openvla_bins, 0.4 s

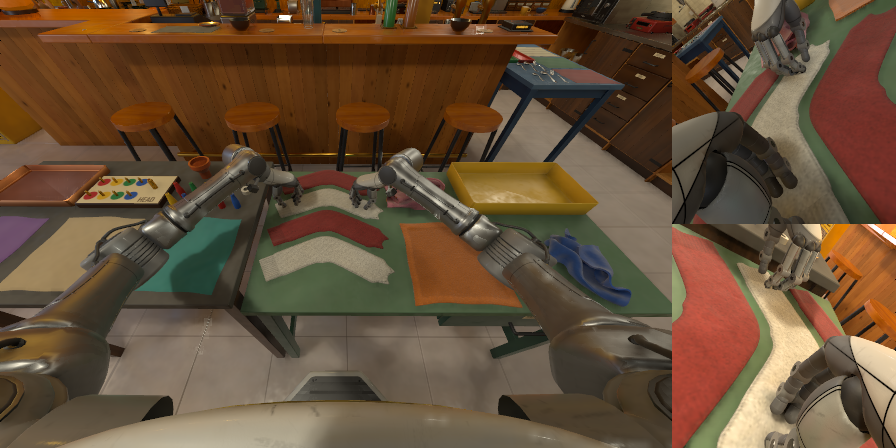R 95 -68 816, 0 64 77, -88 -37 30, 16, tips 16 36 133, 25 68 134, 6 69 134, -12 71 131. L -166 -77 809, 0 64 77, -90 34 -28, 26, tips 15 -29 134, 25 -70 135, 6 -71 135, -11 -71 131. Base. Head 0 50. Camera 1398, 0 -64 -77

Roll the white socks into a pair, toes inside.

125 126 130 128 128 128 0 131 155 118 126 113 124 128 120 126 128 124 128 131 126 129 128 128 128 40 128 125 128 128 131 128 128 131 128 128 131 128 128 128 128 128 128
